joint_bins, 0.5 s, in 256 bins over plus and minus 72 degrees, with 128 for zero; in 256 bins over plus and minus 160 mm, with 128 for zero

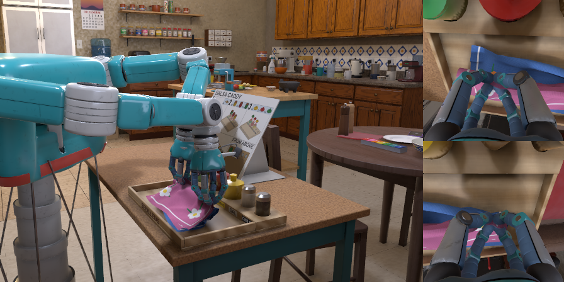R joints 88 17 -78 67 -101 86 -23, 525 -18 837, 12 -10 -99, 1 -99 10, 5, tips 0 -11 121, 8 0 120, 0 8 120, -6 0 119. L joints 96 35 -94 98 -79 77 78, 412 99 840, -12 11 -99, 99 2 -12, 3, tips 0 9 121, 8 0 120, 0 -8 120, -7 0 120. Torso joints 380. Base. Camera 787 -883 1183, -28 94 -21, 96 29 1

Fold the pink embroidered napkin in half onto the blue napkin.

128 127 128 125 128 128 129 0 128 128 128 128 128 128 128 128 128 128 128 128 127 128 127 127 127 128 124 0 128 128 128 128 128 128 128 128 128 128 128 128 128 128 128 128
